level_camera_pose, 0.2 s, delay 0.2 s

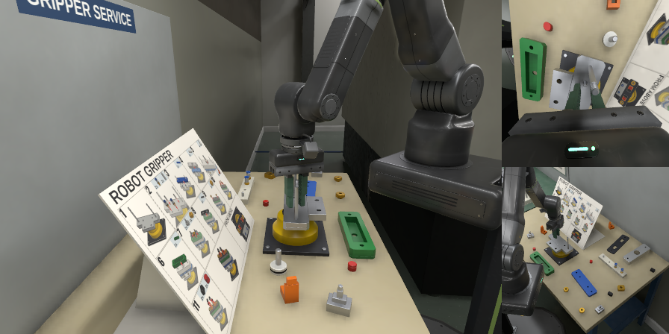R 92 303 652, 0 100 0, -97 0 -25, 18. Base. Camera 1201, -1 32 95, 100 3 0
R523576413500600500403500475018 B500500500

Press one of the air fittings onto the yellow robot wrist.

R517572432500600500406500466031
